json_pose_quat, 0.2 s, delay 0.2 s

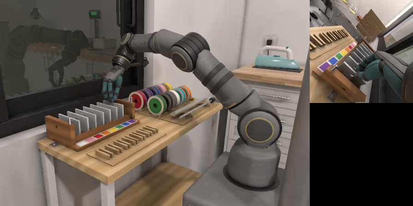R 538 56 69, -2 6 -100, -1 100 6, 6, tips 12 29 105, 18 48 106, 3 48 106. Base. Camera -76 667 322, 55 -78 -30, -81 -58 2
{"arm": {"position": [0.538, 0.056, 0.069], "rotation": [0.008, 0.005, -0.999, -0.031], "gripper": 0.006, "thumb": [0.012, 0.029, 0.105], "index": [0.018, 0.048, 0.106], "middle": [0.003, 0.048, 0.106]}, "base": [0.000, 0.000, 0.000]}

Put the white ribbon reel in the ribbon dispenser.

{"arm": {"position": [0.528, 0.029, 0.134], "rotation": [0.007, -0.085, -0.996, -0.029], "gripper": 0.045, "thumb": [0.013, 0.008, 0.105], "index": [0.018, 0.070, 0.105], "middle": [0.003, 0.069, 0.106]}}
